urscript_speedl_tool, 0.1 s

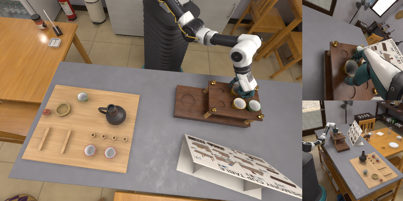R 455 612 333, 0 100 0, 70 0 -72, 65, tips 15 7 125, 24 87 126, 6 86 125, -10 42 62, -21 39 57. Base. Camera 791, 2 91 40, 100 -3 0

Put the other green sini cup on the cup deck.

speedl(in_tool([-0.033, -0.016, -0.093, 0.00, 0.00, 0.00]), a=5)
rq_move(85)
set_thumb([-0.001, 0.019, 0.001])
set_index([0.000, 0.000, 0.000])
set_middle([0.000, 0.000, 0.000])
set_ring([0.000, 0.000, 0.000])
set_little([-0.005, 0.001, 0.011])
set_base([0.000, 0.000, 0.00])
